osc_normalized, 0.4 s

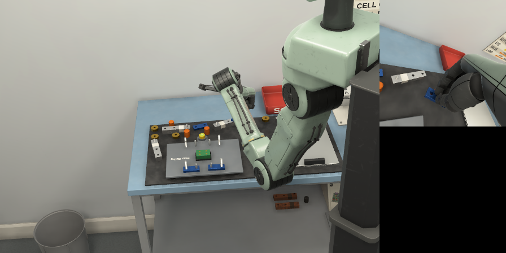R 569 -290 118, 1 -3 -100, 24 -97 3, 0, tips 19 49 148, 30 62 148, 8 73 152, -13 50 69. Base. Camera -502 911 1222, 61 -54 -58, -70 -71 -8

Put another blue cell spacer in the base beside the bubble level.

[0.157, 0.490, -0.003, -0.018, -0.026, 0.607, 1.00, 0.000, 0.000, 0.000, 0.000, 0.000, 0.000, 0.000, 0.000, 0.000, 0.000, 0.000, 0.000, 0.000, 0.000, 0.000]
